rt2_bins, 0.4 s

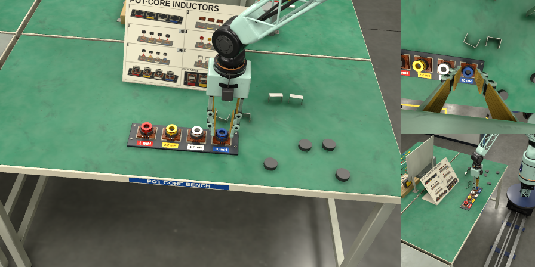R 662 547 59, 0 0 -100, -33 -94 0, 46. Base. Camera -243 921 1065, 65 -22 -73, -27 -96 5

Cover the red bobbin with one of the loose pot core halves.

0 128 128 131 128 128 128 184 128 128 128
